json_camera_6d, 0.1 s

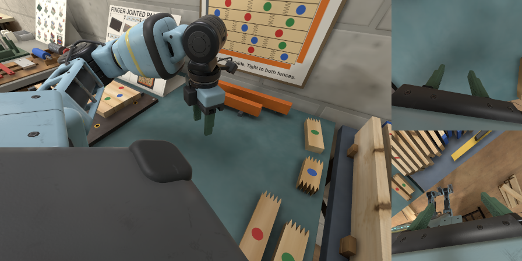R 307 232 -120, 0 72 69, 54 58 -61, 110. L 19 -20 461, 0 72 69, 42 63 -66, 55. Base. Head 57 44. Camera 1242, 0 -72 -69
{"right": {"position": [0.307, 0.232, -0.120], "rotation": [0.840, -0.376, 0.391, 0.543, 0.581, -0.606], "gripper": 0.110}, "left": {"position": [0.019, -0.020, 0.461], "rotation": [0.909, -0.289, 0.300, 0.416, 0.627, -0.658], "gripper": 0.055}, "base": [0.000, 0.000, 0.000], "head": [0.997, 0.766]}

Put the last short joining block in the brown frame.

{"right": {"position": [0.308, 0.232, -0.120], "rotation": [0.840, -0.377, 0.391, 0.543, 0.583, -0.605], "gripper": 0.110}, "left": {"position": [0.079, 0.000, 0.445], "rotation": [0.856, -0.358, 0.372, 0.517, 0.590, -0.620], "gripper": 0.055}, "base": [0.000, 0.000, 0.000], "head": [0.997, 0.765]}
